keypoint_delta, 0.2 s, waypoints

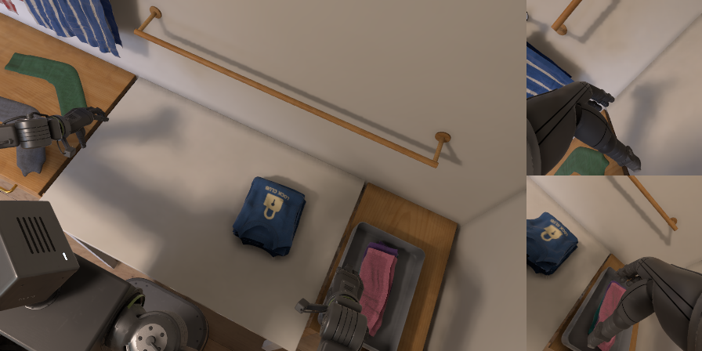R 233 917 149, 0 100 0, 44 0 90, 81, tips 12 -11 103, 18 89 104, 3 89 106, -11 90 102, -24 88 86. L -408 1007 597, 9 98 16, -51 18 -84, 81, tips 12 11 103, 18 -88 105, 4 -90 105, -11 -90 102, -23 -88 85. Base. Camera 1999, 7 90 43, 100 -8 0

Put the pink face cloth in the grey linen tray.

done
